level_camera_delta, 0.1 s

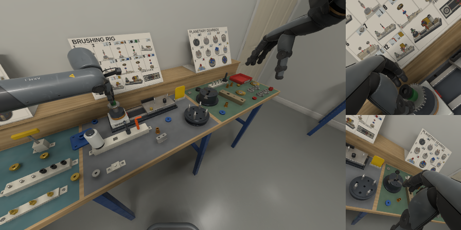R 291 133 376, 0 100 0, -17 0 99, 96, tips 17 -13 122, 29 106 123, 6 107 125, -18 107 121. L -307 317 480, 1 100 0, 44 0 -90, 41, tips 16 -18 123, 26 -76 124, 6 -76 125, -13 -40 66. Base. Head 0 42. Camera 1342, 0 67 74, 100 0 0

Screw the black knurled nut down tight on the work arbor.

R500500500 L499499501500443501501t500500500i500500500m500500500r500499499 B500500500 E500500
